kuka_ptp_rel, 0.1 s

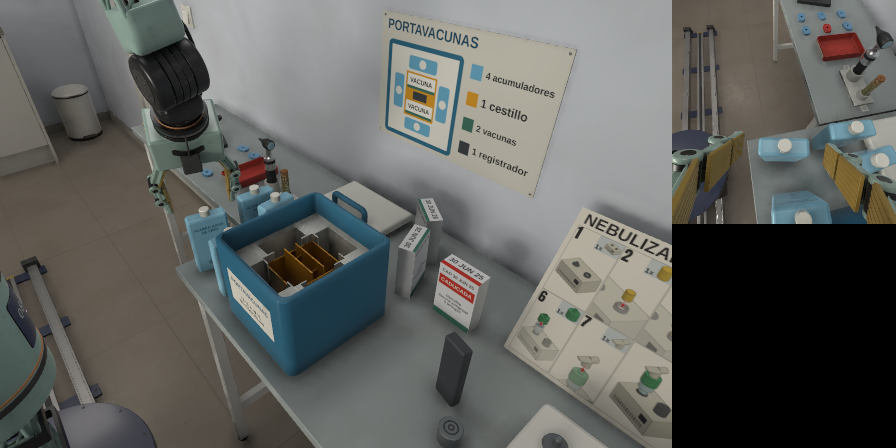R joints 26 29 139 -118 -30 24, 522 -75 204, 14 42 -90, 95 -32 0, 116. Torso joints 165. Camera 251 -875 712, 50 63 -59, 77 -63 -2

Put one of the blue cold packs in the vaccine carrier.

PTP_REL {A1 -0.09, A2 0.47, A3 -0.15, A4 0.13, A5 0.08, A6 -0.59}
